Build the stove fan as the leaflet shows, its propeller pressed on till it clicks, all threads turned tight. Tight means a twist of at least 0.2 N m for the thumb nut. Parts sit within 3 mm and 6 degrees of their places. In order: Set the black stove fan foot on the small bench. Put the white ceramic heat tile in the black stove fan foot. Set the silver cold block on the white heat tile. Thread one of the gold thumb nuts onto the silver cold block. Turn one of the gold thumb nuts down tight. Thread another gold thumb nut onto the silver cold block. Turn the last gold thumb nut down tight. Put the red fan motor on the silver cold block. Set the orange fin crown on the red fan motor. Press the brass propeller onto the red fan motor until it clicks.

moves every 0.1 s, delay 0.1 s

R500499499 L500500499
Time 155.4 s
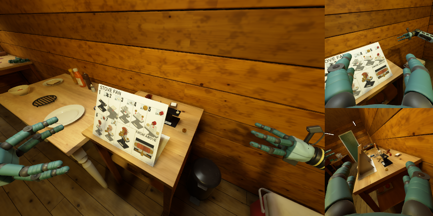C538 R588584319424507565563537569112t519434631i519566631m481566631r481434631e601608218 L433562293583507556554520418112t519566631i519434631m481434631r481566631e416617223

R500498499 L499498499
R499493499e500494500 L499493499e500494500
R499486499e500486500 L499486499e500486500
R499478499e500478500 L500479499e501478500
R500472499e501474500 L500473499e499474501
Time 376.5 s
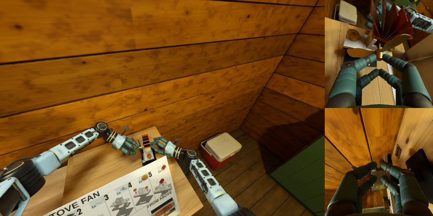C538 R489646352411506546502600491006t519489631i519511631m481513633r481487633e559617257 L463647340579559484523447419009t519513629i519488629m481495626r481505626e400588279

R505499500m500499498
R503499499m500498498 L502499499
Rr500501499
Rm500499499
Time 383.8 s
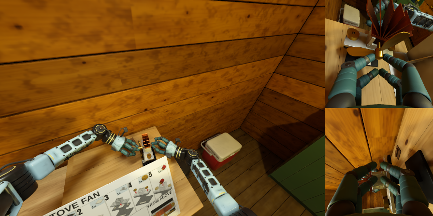C538 R490646352411506546502600491006t519489631i519511631m481511631r481489631e559617257 L462647339579560489526451417015t519515631i519484631m481492628r481507628e397588276

Lt500511500i500490500m500487502r500513502
Lt500508500i500489500m500487502r500514502
Li500493500m500488502r500512502
Li500498500m500493502r500508502
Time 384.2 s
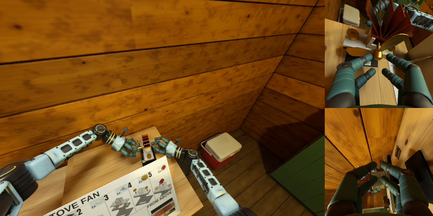C538 R490646352411506546502600491006t519489631i519511631m481511631r481489631e559617257 L462647339579560489526451417034t519525631i519475631m481481629r481519630e397588276

Lm500496501
hold
hold
R512499496t500488500i500512500m500512500r500488500 L485487501m500499500
R524498493t500478500i500522500m500522500r500478500e511504491 L470473503
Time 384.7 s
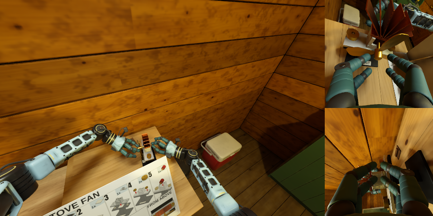C538 R490646352411506546502600491010t519486631i519513631m481513631r481487631e559617257 L462646339579560489525451417035t519525631i519475631m481476631r481524631e396588276

R539497488 L461458505
R547496484 L464450504
R551492481 L469446503
R551486481 L473447502
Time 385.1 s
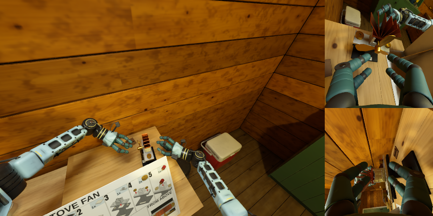C538 R502645348411506546503600491048t519467631i519532631m481532631r481469631e568619250 L450634341579560490526451416035t519525631i519475631m481475631r481524631e390581274

R546478481 L482462501
R539471482
R530471484
R523475487 L500498499
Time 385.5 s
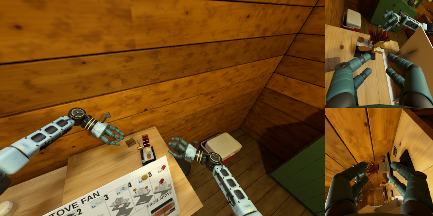C538 R518637342411507546503600491050t519467631i519533631m481533631r481467631e579619242 L444622342579560489526451417035t519525631i519475631m481475631r481524631e388577273

R514484492
hold
R503497498
hold
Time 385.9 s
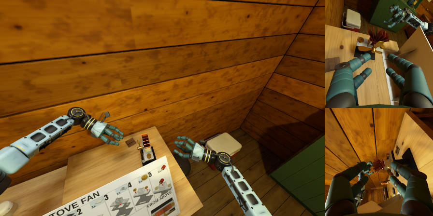C538 R521633340411506546503600491050t519467631i519533631m481533631r481467631e582618240 L444622342579560489526451417035t519525631i519475631m481475631r481524631e388577273

hold
hold
hold
hold
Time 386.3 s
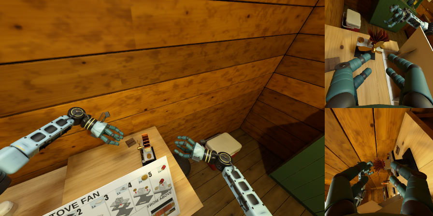C538 R521633340411506546502600491050t519467631i519533631m481533631r481467631e582618240 L444622342579560489526451417035t519525631i519475631m481475631r481524631e388577273

R500499499
hold
hold
hold
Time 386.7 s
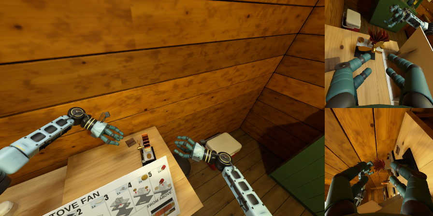C538 R521633340411506546502600491050t519467631i519533631m481533631r481467631e582618240 L444622342579560489526451417035t519525631i519475631m481475631r481524631e388577273

done
